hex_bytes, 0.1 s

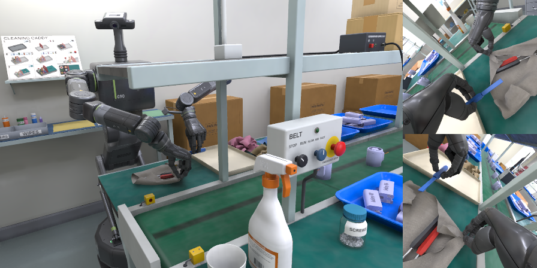R -94 424 960, 2 100 1, 95 -2 30, 0, tips 16 36 123, 23 47 124, 5 43 123, -10 43 56, -22 42 51. L -51 391 1146, 0 100 1, -46 -1 89, 11, tips 15 -33 124, 24 -60 125, 6 -59 125, -10 -43 56, -22 -42 51. Base. Camera 461, -1 27 96, 100 5 0

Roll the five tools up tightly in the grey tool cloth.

800800800800800800FFF80080080080080080080080080080080080080080080072E81F807800800800FFF800800800800800800800800800800800800800800800800800800
